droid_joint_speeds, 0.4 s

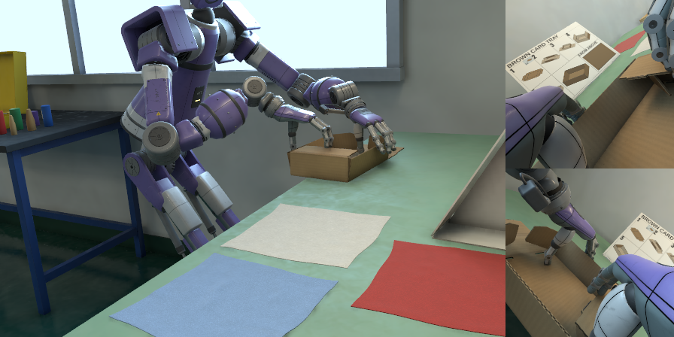R joints 46 34 -38 130 8 -76 40, 482 -93 867, 26 5 -97, 94 22 26, 85, tips 14 -4 125, 21 92 126, 4 100 125, -13 95 122. L joints 70 24 -52 86 36 -41 11, 625 0 835, 28 -21 -94, -75 56 -35, 96, tips 15 9 122, 21 -105 124, 4 -107 125, -13 -107 122. Torso joints 409. Base. Camera 1123 -1445 1228, -51 82 -27, 86 51 -8

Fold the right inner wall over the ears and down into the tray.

[-0.30, 0.13, 0.04, 0.10, -0.40, 0.56, 0.08, 0.18, 0.000, -0.012, -0.002, 0.000, 0.003, -0.002, 0.000, 0.000, 0.000, 0.000, -0.005, 0.000, 0.00, 0.00, 0.00, 0.00, 0.00, 0.00, 0.00, 0.00, 0.000, 0.000, 0.000, 0.000, 0.000, 0.000, 0.000, 0.000, 0.000, 0.000, 0.000, 0.000, 0.000, 0.000, 0.000, 0.000]
